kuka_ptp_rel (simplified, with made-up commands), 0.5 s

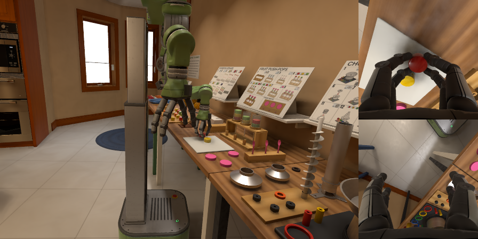R joints 92 -18 79 54 113 156 -23, 67 -603 237, 0 0 -100, 71 70 0, 126, tips 18 -74 147, 18 74 147, -18 74 147, -18 -74 147. L joints -52 -19 31 87 138 121 54, 277 -58 38, 0 0 -100, 72 69 0, 23, tips 19 18 147, 18 -20 146, -18 -20 146, -18 20 146. Torso joints 793. Base. Camera 18 -1222 415, 9 97 -24, 100 -8 5

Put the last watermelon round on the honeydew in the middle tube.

L: PTP_REL {A1 6.40, A2 2.04, A3 13.78, A4 -3.61, A5 -14.06, A6 20.84, A7 -14.05}
L: GRIP(6.6)
L: SET_thumb({thumb_x 0.2, thumb_y -1.1, thumb_z -1.1})
L: SET_index({index_x 0.0, index_y 1.2, index_z -1.1})
L: SET_middle({middle_x 0.0, middle_y 2.0, middle_z -0.7})
